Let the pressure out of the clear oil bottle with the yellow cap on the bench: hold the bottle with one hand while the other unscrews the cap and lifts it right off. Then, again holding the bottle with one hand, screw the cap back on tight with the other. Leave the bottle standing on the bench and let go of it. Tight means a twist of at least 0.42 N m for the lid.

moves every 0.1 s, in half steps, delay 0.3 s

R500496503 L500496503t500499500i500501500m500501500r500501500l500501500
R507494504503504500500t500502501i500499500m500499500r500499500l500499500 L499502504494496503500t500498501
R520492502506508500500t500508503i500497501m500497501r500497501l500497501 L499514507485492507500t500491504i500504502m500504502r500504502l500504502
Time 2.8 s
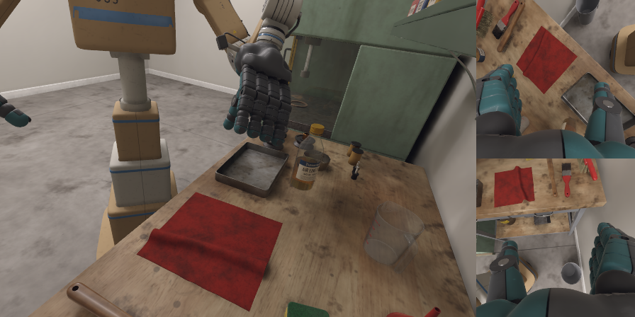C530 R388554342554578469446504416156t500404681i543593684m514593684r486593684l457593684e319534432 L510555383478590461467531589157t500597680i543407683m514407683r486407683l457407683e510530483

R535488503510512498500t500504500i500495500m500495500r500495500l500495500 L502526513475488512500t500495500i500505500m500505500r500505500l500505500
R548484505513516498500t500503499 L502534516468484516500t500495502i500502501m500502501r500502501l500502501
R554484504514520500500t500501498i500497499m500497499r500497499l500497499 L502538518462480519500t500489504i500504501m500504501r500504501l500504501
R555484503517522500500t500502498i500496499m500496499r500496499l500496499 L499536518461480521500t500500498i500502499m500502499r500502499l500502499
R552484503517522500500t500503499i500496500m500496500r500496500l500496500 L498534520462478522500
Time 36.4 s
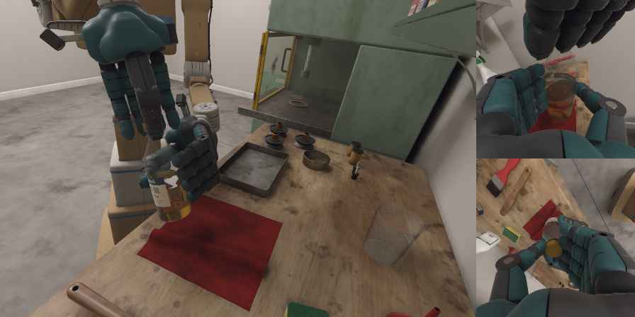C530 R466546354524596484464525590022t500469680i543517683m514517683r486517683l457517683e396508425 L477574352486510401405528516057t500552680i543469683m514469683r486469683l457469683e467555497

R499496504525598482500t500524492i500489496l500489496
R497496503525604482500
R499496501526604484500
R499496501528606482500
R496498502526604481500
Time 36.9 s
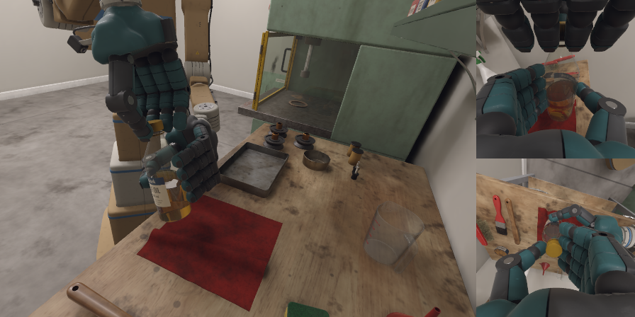C530 R467546355524596483543505590021t500469680i543517683m514517683r486517683l457517683e397507425 L477574352486510401405528516057t500552680i543469683m514469683r486469683l457469683e467555497

R496498502525604482500
R496496502526604484500
R496496502528604482500
R496498502526604481500
R493498502525604482500
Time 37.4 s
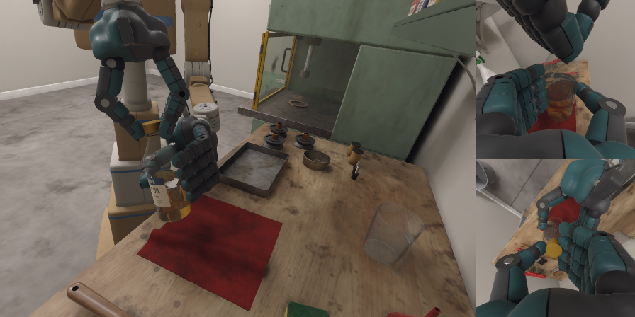C530 R467546354524596484596479520021t500469680i543517683m514517683r486517683l457517683e397506425 L477574352486510401405528516057t500552680i543469683m514469683r486469683l457469683e467555497

R493498502526604484500
R494498503528604482500
R493496504528604482500
R493498504526604484500
R493498504526604484500
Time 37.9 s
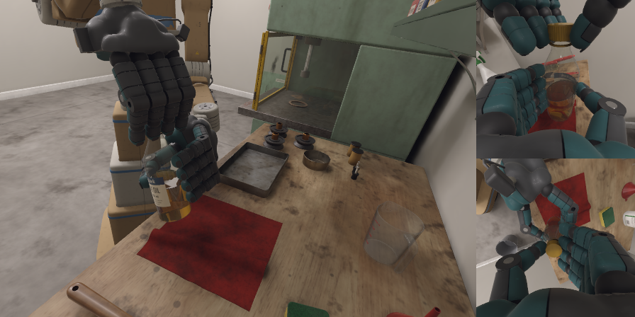C530 R467546353524596484561472426021t500469680i543517683m514517683r486517683l457517683e397505424 L477574352486510401405528516057t500552680i543469683m514469683r486469683l457469683e467555497

R493498504524592484500
R493498504519578485500
R494498506517566488500
R494496506514552491500
R496496504513542493500
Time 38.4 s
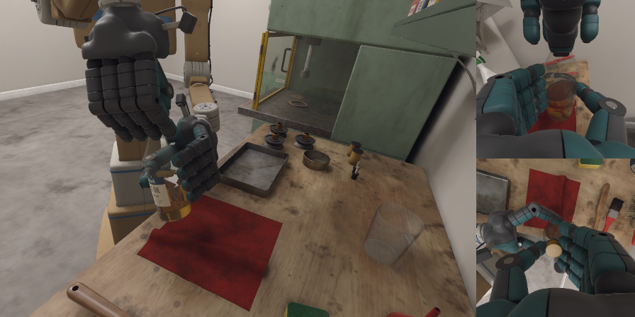C530 R467547353524596484469491405021t500469680i543517683m514517683r486517683l457517683e397505424 L477574352486510401405528516057t500552680i543469683m514469683r486469683l457469683e467555497

R496496504510536493500
R496498504510536493500t500520494i500492497m500490496r500490496l500492497
R494498506510534493500t500519494
R494496506510534493500t500522493i500491497m500489496r500489496l500491497
R496496504508536494500t500524491i500489496m500488495r500488495l500489496
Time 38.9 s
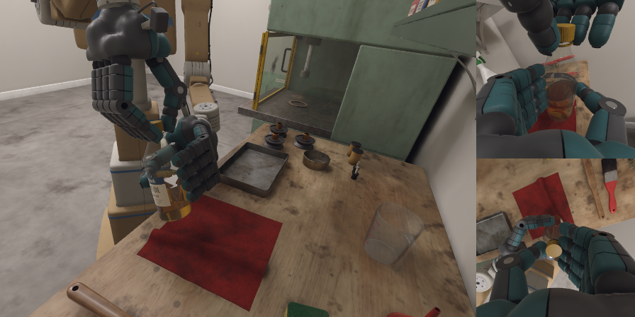C530 R466547353524596484427506431021t500469680i543517683m514517683r486517683l457517683e396506424 L477574352486510401405528516057t500552680i543469683m514469683r486469683l457469683e467555497

R496496504508538494500
R497496506510536493500
R496496504508526494500
R496496504506518497500 Li500516494
R496496504500498500500 L497494503500498500500
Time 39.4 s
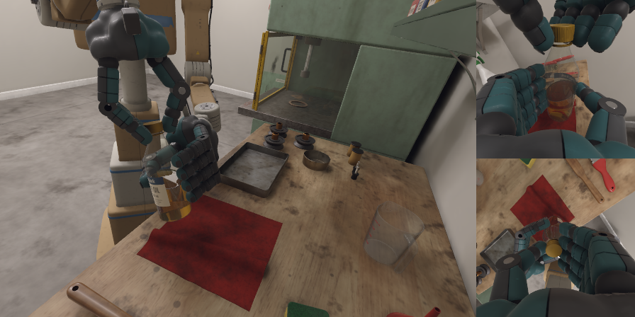C530 R466547353524596483410515459022t500469680i543517683m514517683r486517683l457517683e396506424 L477574352485510402406528517056t500551680i543469683m514469683r486469683l457469683e467555497

R496496504497492500500
hold
hold
hold
Rt500517495i500493498m500491497r500491497l500493498
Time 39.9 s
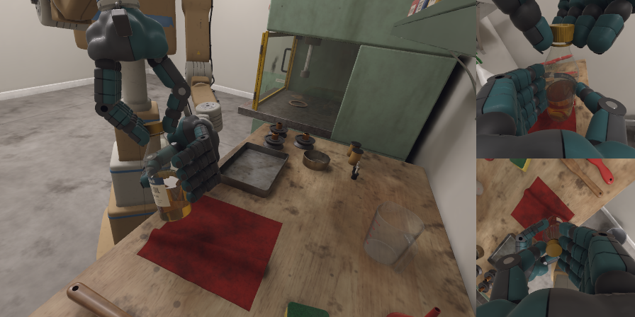C530 R466547353524596484408517466021t500469680i543517683m514517683r486517683l457517683e396506424 L477574352484511402406528519056t500551680i543469683m514469683r486469683l457469683e468554497

Rt500505499i500498499m500498499r500497499l500498499
Rt500499500i500501500m500501500r500501500l500501500
Rt500499500i500501500m500501500r500501500l500501500
Rt500499500i500502500m500502500r500502500l500502500
Rt500498500i500502500m500502500r500502500l500502500
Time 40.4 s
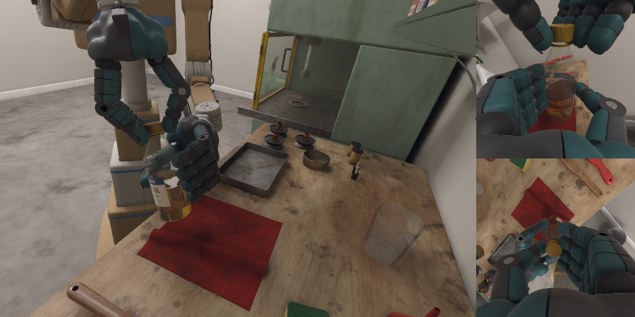C530 R466547353524596484407517466022t500469680i543517683m514517683r486517683l457517683e396507424 L477574352484511402406528518056t500551680i543469683m514469683r486469683l457469683e468555497

Rt500495500i500507500m500508500r500508500l500507500
Rt500493500i500510500m500513500r500513500l500510500
Rt500495500i500509500m500510500r500510500l500509500
Rt500499500m500505500r500505500
R493494504t500498500i500504500m500505500r500505500l500504500
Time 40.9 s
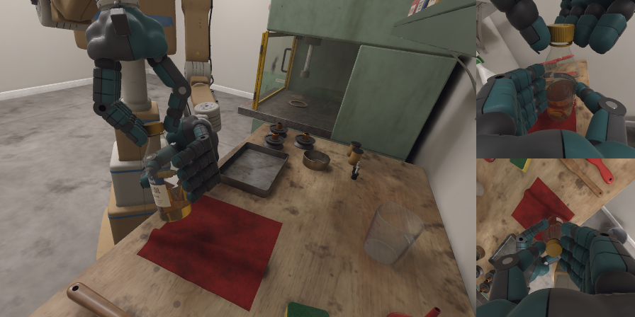C530 R466547354524596484407518467030t500465680i543521684m514521684r486521684l457521684e396507424 L477574352485511402406528517056t500551680i543469683m514469683r486469683l457469683e467555497

R490480507t500500501i500503500m500503500r500503500l500503500
R488464510t500498500i500505500m500505500r500505500l500505500
R485446513t500499500 L497492503500502500500
R482442513t500499500i500504500m500504500r500504500l500504500 L500494506500500500500
R485462507t500497500i500504500m500504500r500504500l500504500 L514500514499494499500
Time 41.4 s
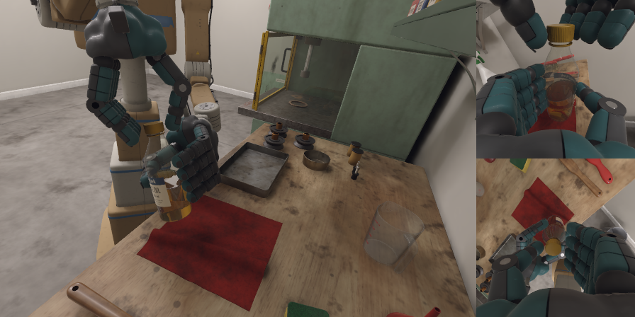C530 R466545354524596484407518467045t500461680i543532684m514532684r486532684l457532684e396507424 L477574352485510402405528517056t500551680i543469683m514469683r486469683l457469683e467555497

R487486502 L532506525499486499500
R486496500501502501500 L555508535499476499500
R484496499 L569506544497470500500
R482496499i500501500m500501500r500501500l500501500 L573502548496466502500
R482496499 L565496542494468503500
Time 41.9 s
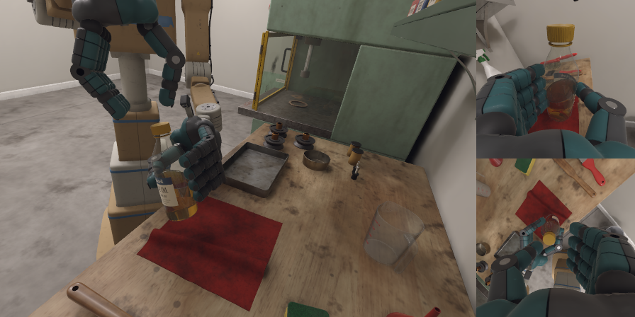C530 R462535355524596483407518467052t500459680i543538684m514538684r486538684l457538684e395506423 L481575355490510401405528512056t500551680i543469683m514469683r486469683l457469683e467556500

R487496499499502501500 L543492530497476503500
R490496499 L526490519499484501500
R493496502 L519488512499488501500
R493496502 L519488512497490503500
R493496502 L517488514499490501500
